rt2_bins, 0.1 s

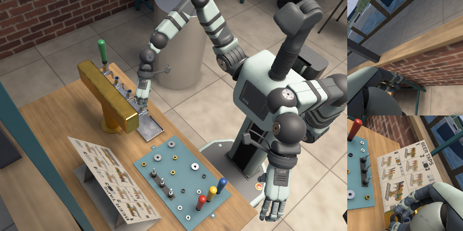R 471 -283 289, -1 -1 -100, 75 66 -2, 11, tips 13 26 104, 20 49 105, 5 50 105, -8 35 50. L 498 302 542, 1 0 -100, -66 -75 -1, 81, tips 13 10 103, 18 -89 104, 3 -89 105, -11 -90 102. Base. Camera 866 338 1237, -39 -43 -81, -80 60 7

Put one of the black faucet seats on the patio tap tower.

0 129 123 129 128 128 128 255 128 128 128 128 128 128 128 128 128 128 128 128 128 128 128 128 128 128 0 128 128 128 128 128 128 128 128 128 128 128 128 128 128 128
